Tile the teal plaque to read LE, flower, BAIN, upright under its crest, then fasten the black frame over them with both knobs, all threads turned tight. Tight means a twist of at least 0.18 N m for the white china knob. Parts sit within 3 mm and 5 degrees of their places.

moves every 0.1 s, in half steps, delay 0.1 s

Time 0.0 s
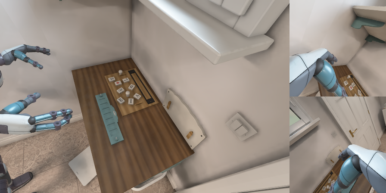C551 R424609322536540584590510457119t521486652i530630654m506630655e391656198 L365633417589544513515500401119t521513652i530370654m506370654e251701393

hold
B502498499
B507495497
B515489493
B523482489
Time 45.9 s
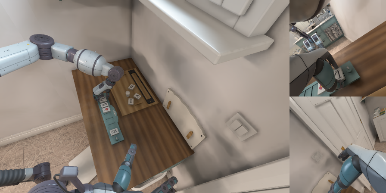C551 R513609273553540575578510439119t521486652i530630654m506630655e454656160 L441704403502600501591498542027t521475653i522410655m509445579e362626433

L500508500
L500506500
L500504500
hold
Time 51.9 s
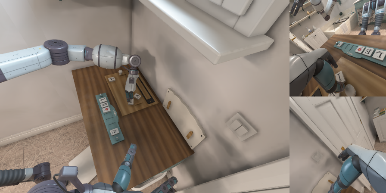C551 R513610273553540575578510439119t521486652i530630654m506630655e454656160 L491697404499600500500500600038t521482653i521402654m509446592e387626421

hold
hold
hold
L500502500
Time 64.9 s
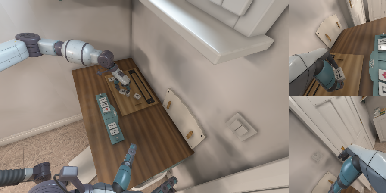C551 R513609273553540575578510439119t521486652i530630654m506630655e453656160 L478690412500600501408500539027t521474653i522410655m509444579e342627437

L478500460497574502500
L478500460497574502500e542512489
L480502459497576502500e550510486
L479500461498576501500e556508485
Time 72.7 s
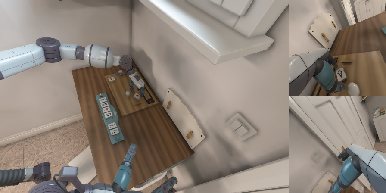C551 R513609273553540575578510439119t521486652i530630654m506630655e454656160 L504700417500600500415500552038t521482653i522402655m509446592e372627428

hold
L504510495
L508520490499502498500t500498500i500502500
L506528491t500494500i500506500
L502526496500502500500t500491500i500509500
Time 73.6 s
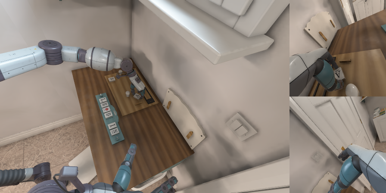C551 R513609273553540575578510439119t521486652i530630654m506630655e454656160 L505705416500600500416500554028t521475654i522408655m509446592e374630427

Lt501488498i502517497
Lt501487498i502515497m500500496
Lt501485497i502515497m500500496
Lm500500496
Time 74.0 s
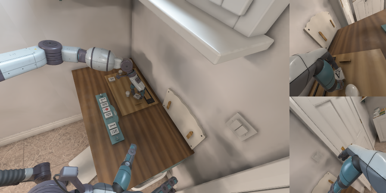C551 R513609273553540575578510439119t521486652i530630654m506630655e454656160 L505706415500600500416500554027t521476653i522411655m509446588e374630427

Lm500500496
L494486494500502500500
L485460483500506500500t502486498m500500496e484476512
L472444465500522500500e480472514
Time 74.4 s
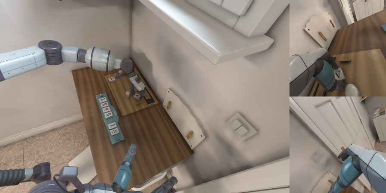C551 R513610273553540575578510439119t521486652i530630654m506630655e454656160 L505705415500600500416500554027t521475653i522411655m509445583e374630427

L457444449500546500500e487482510
L450466437498566501500m500499498
L451484438498574501500
L453496442497576502500e525506487
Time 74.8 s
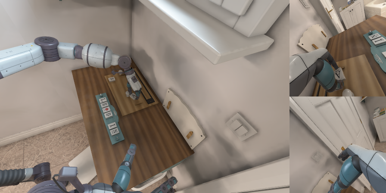C551 R513609273553540575578510439119t521486652i530630654m506630655e453656160 L497695406501600501433500575027t522476653i522411655m509445580e371627429

L454500444497576502500e530502484
L454498444499576503500e535502481
L452500443499576503500e537504480
L453500442499578503500e539502479
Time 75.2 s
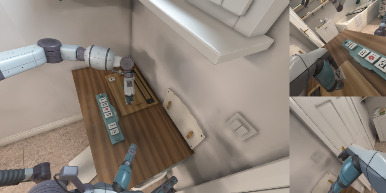C551 R513609273553540575578510439119t521486652i530630654m506630655e453656160 L487695395501600500479500598028t522476653i522411655m509444579e375628427

L454500444499578503500e537502480
L453500442499576503500e541500480
L453500442500576504500e537498480
L453498442499576503500e537494480
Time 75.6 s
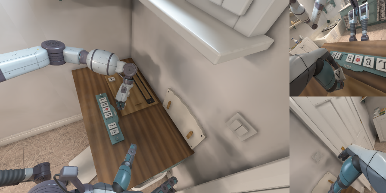C551 R513610273553540575578510439119t521486652i530630654m506630655e453656160 L478695383501600500532499595028t522476653i522411655m509444579e381628424

L453500442499576503500
L453506442499572503500
L452520440500568504500
L455534445500554504500e522512482
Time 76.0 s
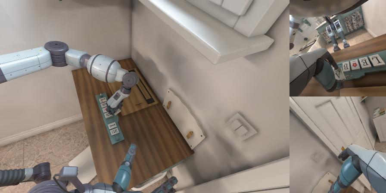C551 R513609273553540575578510439119t521486652i530630654m506630655e453656160 L468695372501600500574499567028t522476653i522411655m509444579e387628420

L465544458499534503500e513516487
L477538474500516500500
L488522488
hold
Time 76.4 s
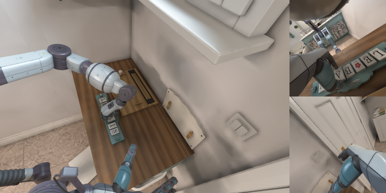C551 R513610273553540575578510439119t521486652i530630654m506630655e454656160 L461703363500600500590500545028t522476653i522411655m509444579e389631418

hold
hold
hold
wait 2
L501502497501502497500
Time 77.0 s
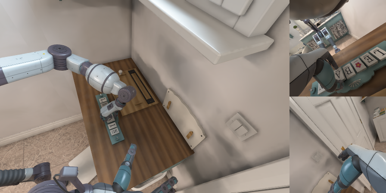C551 R513609273553540575578510439119t521486652i530630654m506630655e454656160 L461704363500600500590500544028t522476653i522411655m509444579e389631418

L499504494503504493500
hold
L499502498
L501504502499500498500
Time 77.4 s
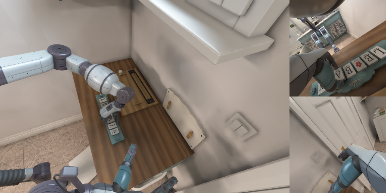C551 R513609273553540575578510439119t521486652i530630654m506630655e454656160 L461704362503600501590496543028t522476653i522411655m509444579e389631418

L500508500
L500508500
L500506500
hold
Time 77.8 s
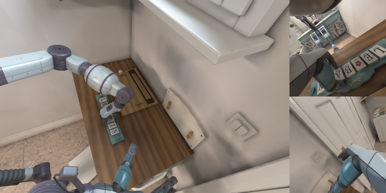C551 R513609273553540575578510439119t521486652i530630654m506630655e454656160 L461706362504600501590496543028t522475653i522411655m509444579e389632418

hold
hold
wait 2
L500502500
hold
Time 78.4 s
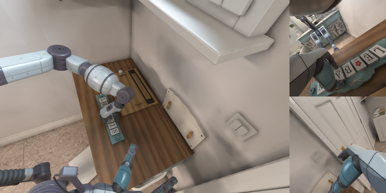C551 R513609273553540575578510439119t521486652i530630654m506630655e454656160 L461706362504600501590496543028t522476653i522411655m509444579e389632418

Lt500489498i501511498
Lt500496500i500503500
Lt500501500i500499500
hold
